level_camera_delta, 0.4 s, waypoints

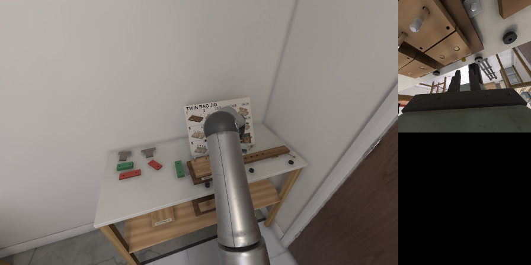R 168 609 543, -10 82 -56, 99 0 -17, 19. Base. Camera 678, 0 59 81, 100 0 0

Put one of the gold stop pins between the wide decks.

R500515501500501500500 B500500500
